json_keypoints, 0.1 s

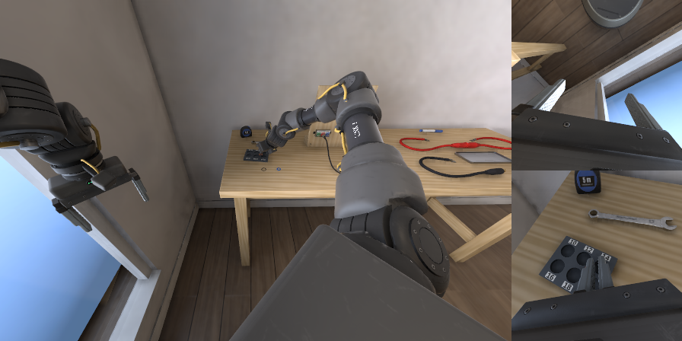R 625 -654 39, 64 -30 -70, -30 -95 13, 8. L 527 -19 192, 0 0 -100, 0 100 0, 110. Camera 110 -62 519, 54 -56 -62, -72 -70 0
{"right": {"points": [547.4, -617.8, 123.8, 628.9, -640.5, 37.5, 620.5, -666.9, 41.1]}, "left": {"points": [527.2, -19.5, 312.0, 527.0, 45.6, 192.1, 527.1, -84.4, 192.0]}}

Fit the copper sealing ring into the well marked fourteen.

{"right": {"points": [547.1, -617.5, 121.8, 630.4, -634.9, 35.9, 621.6, -662.4, 37.9]}, "left": {"points": [527.2, -19.5, 312.0, 527.0, 45.6, 192.0, 527.1, -84.4, 191.9]}}
